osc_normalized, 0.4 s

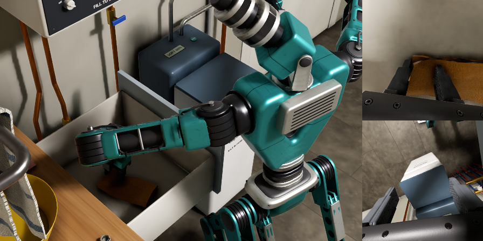R 380 -195 1018, 0 0 -100, 0 100 0, 94. L 398 359 654, 11 5 -99, -91 -40 -12, 43. Camera -669 788 2041, 59 -38 -71, -54 -84 0

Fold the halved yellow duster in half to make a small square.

[0.000, 0.000, 0.000, 0.000, 0.000, 0.000, -1.00, -0.030, -0.014, 0.000, 0.021, -0.044, -0.002, 0.21]
